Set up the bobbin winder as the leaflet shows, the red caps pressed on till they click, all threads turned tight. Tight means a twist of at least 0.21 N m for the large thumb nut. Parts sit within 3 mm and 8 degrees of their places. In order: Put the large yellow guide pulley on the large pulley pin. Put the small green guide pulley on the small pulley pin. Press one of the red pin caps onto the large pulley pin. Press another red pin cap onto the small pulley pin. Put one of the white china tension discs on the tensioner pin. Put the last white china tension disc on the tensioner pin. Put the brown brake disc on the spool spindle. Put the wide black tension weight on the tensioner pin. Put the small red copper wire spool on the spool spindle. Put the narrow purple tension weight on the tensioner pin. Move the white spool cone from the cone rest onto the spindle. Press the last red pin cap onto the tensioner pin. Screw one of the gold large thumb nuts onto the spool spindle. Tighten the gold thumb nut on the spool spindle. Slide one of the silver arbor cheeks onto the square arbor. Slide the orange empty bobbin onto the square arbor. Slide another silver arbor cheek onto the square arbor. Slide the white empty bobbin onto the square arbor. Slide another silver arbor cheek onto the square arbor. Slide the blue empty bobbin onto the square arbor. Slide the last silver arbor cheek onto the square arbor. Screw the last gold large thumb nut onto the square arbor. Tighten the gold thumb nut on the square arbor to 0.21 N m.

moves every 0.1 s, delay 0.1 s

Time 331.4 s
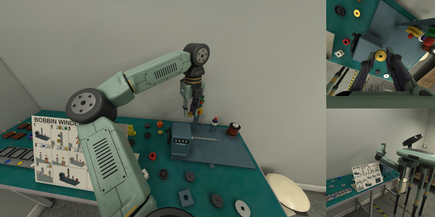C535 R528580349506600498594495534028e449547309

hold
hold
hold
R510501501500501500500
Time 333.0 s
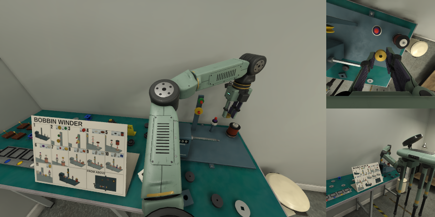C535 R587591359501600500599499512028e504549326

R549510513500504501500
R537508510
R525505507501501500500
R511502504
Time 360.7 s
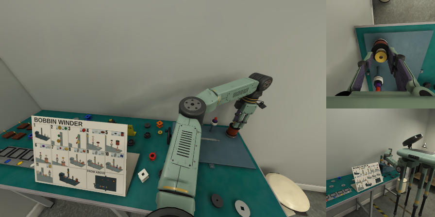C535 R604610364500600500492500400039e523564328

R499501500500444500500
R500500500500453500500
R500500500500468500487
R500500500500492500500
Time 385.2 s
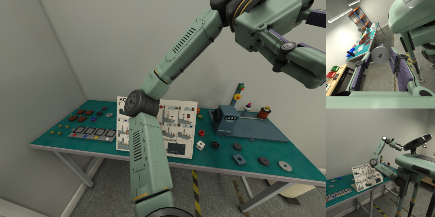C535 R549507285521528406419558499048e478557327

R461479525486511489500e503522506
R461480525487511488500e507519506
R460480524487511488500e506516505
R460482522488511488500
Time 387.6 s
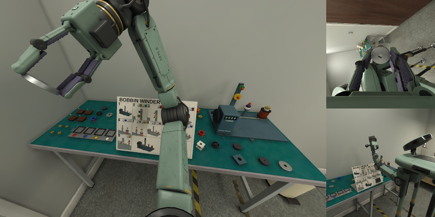C535 R445522295451557434535582545048e513569331

R484534506512509485500e526474489
R486535508512509485500e523473488
R489536509512508486500e517479490
R492537511513508486500e515478489
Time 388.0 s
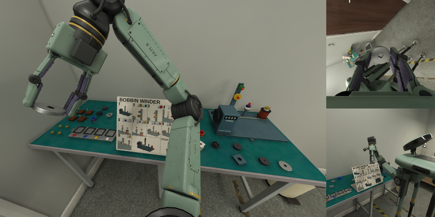C535 R438536297458576450557564551048e522558327

R494538513513508486500e514477488
R495538514513508486500
R495538514513508486500
R496536513512507487500
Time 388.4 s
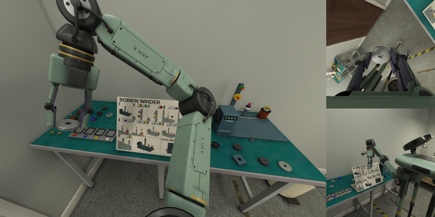C535 R435551302469589467572544553048e525552324

R497523508507505492500
R499508503503502497500
hold
hold
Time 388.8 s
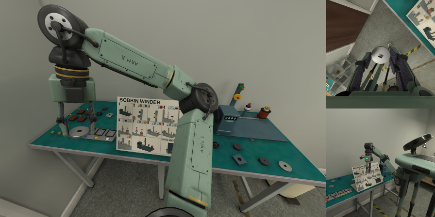C535 R434561306479596479580529552048e525548322

hold
hold
hold
R499500500
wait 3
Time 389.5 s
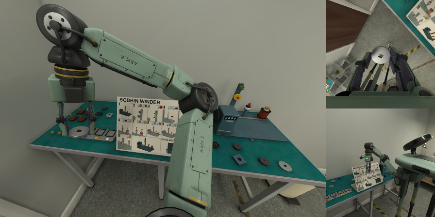C535 R434561306479596479580529552048e524549322

R498515505505503495500
R497531511510506489500
R495538514512508486500
R496534513511508487500
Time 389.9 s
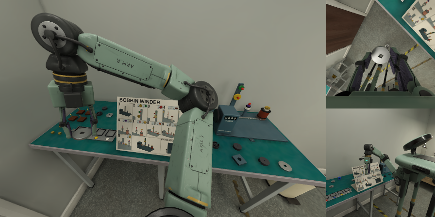C535 R433569308488599489585516550048e522545322

R497525509509505491500
R498516506506503494500
R499508503503502497500
hold
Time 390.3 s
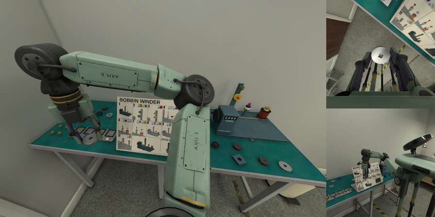C535 R432578312499600499589501545048e519542321

hold
hold
R509502499500500501500
R520506498500500502500e524511499
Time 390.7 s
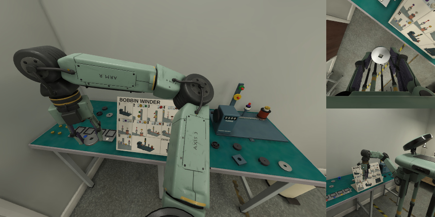C535 R432579312500600500590500544048e520542321

R534510496500500504500e540520497
R543513495500500506500e551525492
R551515493500501506500e560531486
R553516493500501506500e562531478
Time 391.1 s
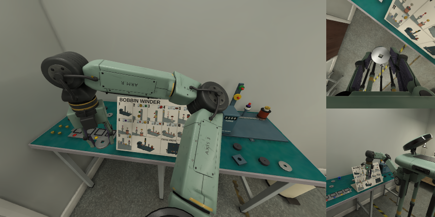C535 R447583310493600501590506544048e540552317

R553516493500500506500e565525465
R553516493500500506500e564525456
R555516493500500506500e564526445
R554516493500500506500e556535444
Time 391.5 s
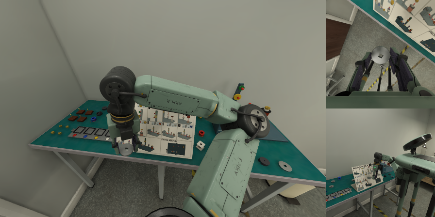C535 R469590307483599502589514543048e567563300

R553516493500500506500e550536437
R554517493500500506500e544537429
R554516493500500506500e535532422
R554516493500501506500
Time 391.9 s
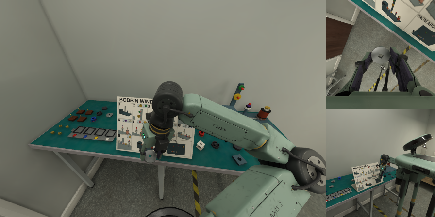C535 R488596305475597502588521543048e581575279

R551515493501501506500e516525420
R546515494500500505500e509513424
R536510495500500503500e503508445
R525507497500500502500e500513469
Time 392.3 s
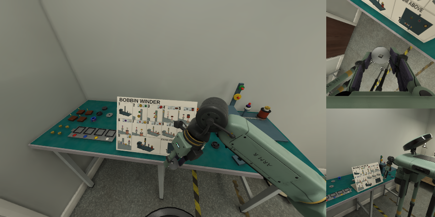C535 R509602302466594503585529543048e589587247

R512504499
R504501500500500500500
hold
hold
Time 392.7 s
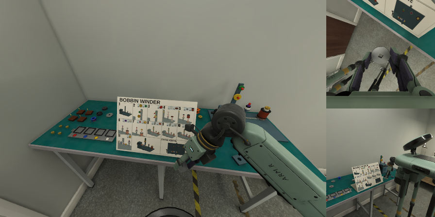C535 R516604301464593503585531543048e589591238

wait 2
B501498500
B503494500
B504489500
B505485500
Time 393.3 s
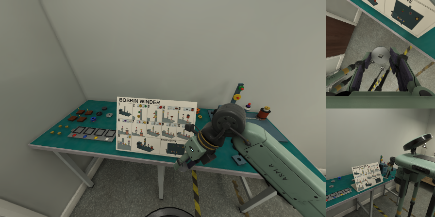C535 R516604301464593503585531543048e590591239

B507481500
B509477500
B510473500
B511469500
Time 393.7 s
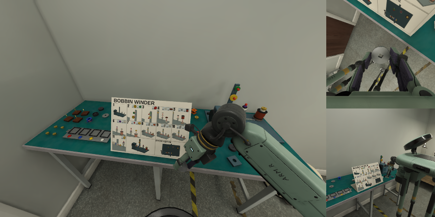C535 R516604301464593503585531543048e589591239

B512466500
B513463500
B514460501
B515458501
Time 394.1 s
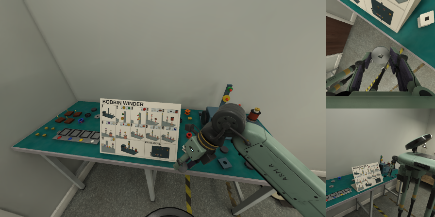C535 R516604301464593503585531543048e589591239

B516456500
B516455500
B516455500
B517454500
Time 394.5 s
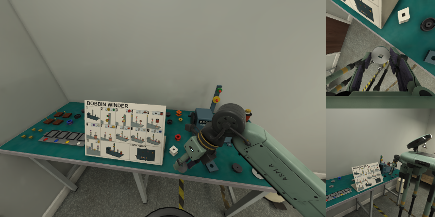C535 R516604301464593503585531543048e589591239

B517453500
B516455500
B516455500
B516456500
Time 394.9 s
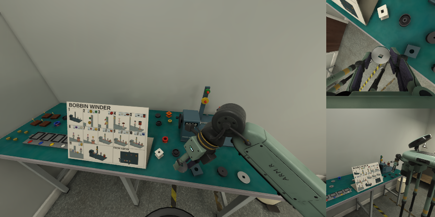C535 R516604301464593503585531543048e592591239

B516457501
B515460501
B513463500
B512465500
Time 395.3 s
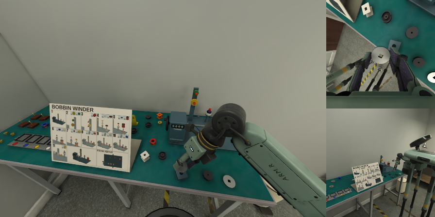C535 R516604301464593503585531543048e589591239

B511468500
B510472500
R499500500 B509477500
B507480500
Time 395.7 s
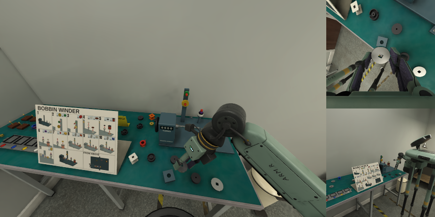C535 R516604301464593503585531543048e590591239

B506484500
B504488500
B503493500
hold
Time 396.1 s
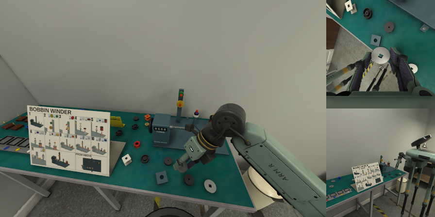C535 R516604301464593503585531543048e589591239

hold
hold
hold
hold
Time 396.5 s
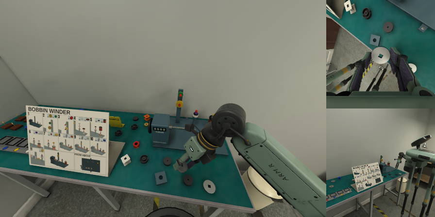C535 R516604301464593503585531543048e589591239

hold
R500500500500499501500
R499500501500497503500e500502498
R498500501500494505500e500501496
R498499502500491508500e499500497
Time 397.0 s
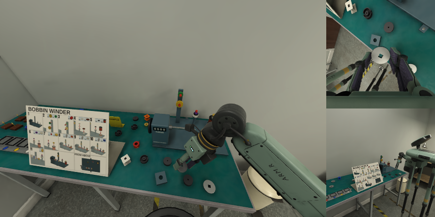C535 R516604301462593503583533545048e589591238

R498498505500488511500e500499496
R499497508499486514500e500495499
R501496512497485517500e501490502
R505496518496485521500e501487507
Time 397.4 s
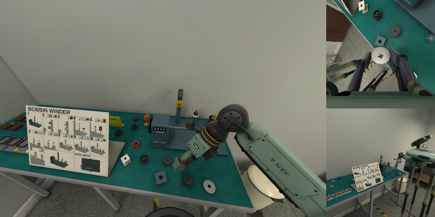C535 R515603304447584493566547558048e589589238

R509497525494488523500
R514498530493492524500
R519501533493496524500
R524505536493501524500e501476513
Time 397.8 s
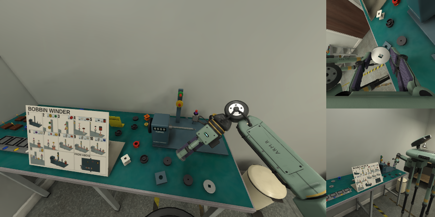C535 R519602314424561477537570561048e589596248

R528508537493505523500e502425507
R534509538494511521500e499436512
R538512537496514519500e497472517
R541515535497515518500e497493516
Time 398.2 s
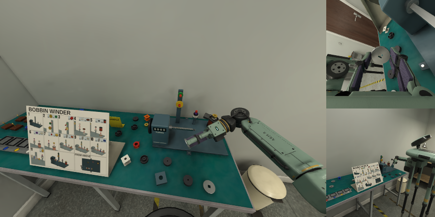C535 R530605328409534477518583553048e589578251

R541512530498516516500e498498516
R539511525499516514500e498500512
R535510521499514512500e498502511
R532509517500512509500e498503509
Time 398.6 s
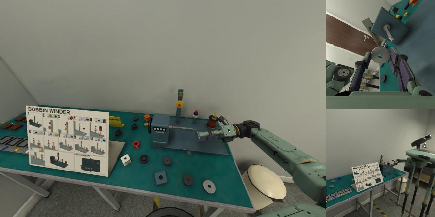C535 R546610340401511498508587548048e588576258

R524506512500510507500e499503506
R516503507500507504500e500503502
R508501503e500501501
R502501501500501501500
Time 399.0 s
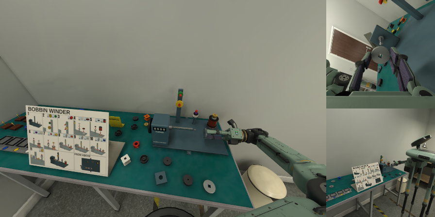C535 R557613346401500512506588547048e587577261

hold
hold
hold
R492497504
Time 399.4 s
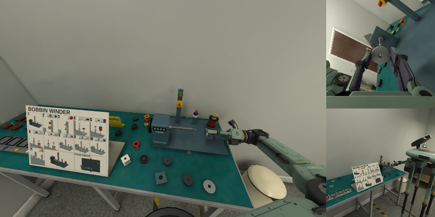C535 R558613346401500513506588547048e588578261

R484496508
R478495509500500499500
R477497508e499492501
R482498505e499493501
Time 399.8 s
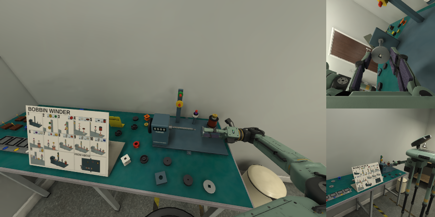C535 R551612349401500513506588547048e587576262

R487499502
R491500501
R492499501
R492500501
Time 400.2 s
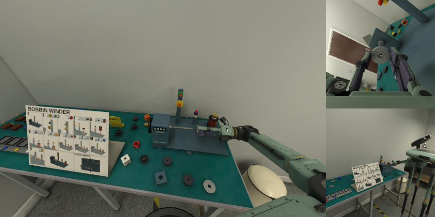C535 R546611350401500513507588547048e587574262

R491500501
R491500501
R491500501
R488500502
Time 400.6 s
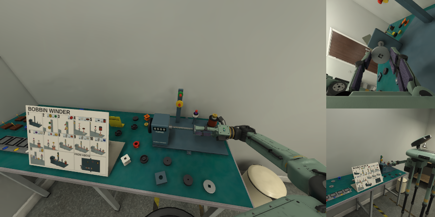C535 R542611351401500513507588547048e587574261

R484500502e499495503
R479500503e499495503
R478500503
R477500503
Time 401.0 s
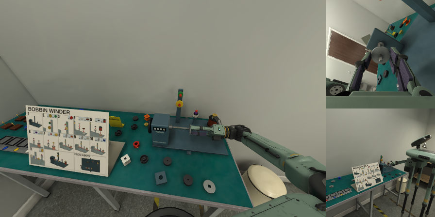C535 R536611351401501513507588547048e587573262

R477500503
R477499503
R477499503e499498503
R479500503e498495505
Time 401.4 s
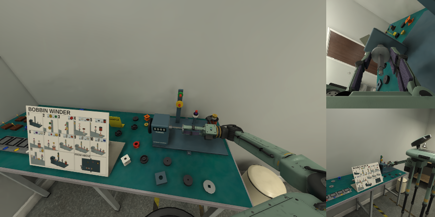C535 R526612353401501513507588547048e587573263

R483500502e499498503
R490500501e500501501
hold
hold
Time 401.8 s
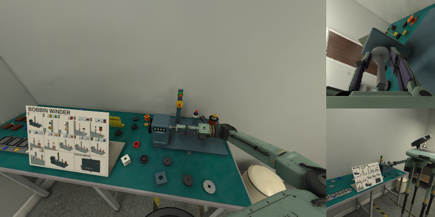C535 R520612354401500513507588547048e586573264

hold
R500500500499500500513
hold
hold
hold
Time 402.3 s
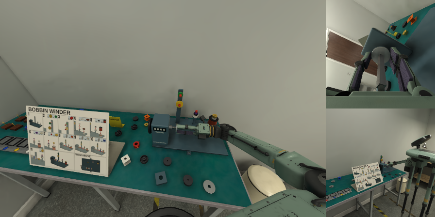C535 R520612354401501513507588546055e586573264

hold
hold
R505500499
R514500498
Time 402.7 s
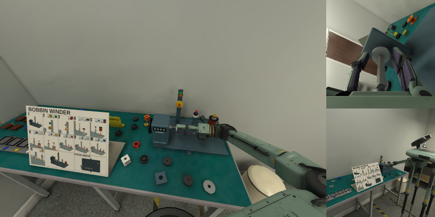C535 R520612354401501513507588546061e586573264

R526500497e501501496
R537500495e501501496
R545500494e501502496
R547500494e501504497
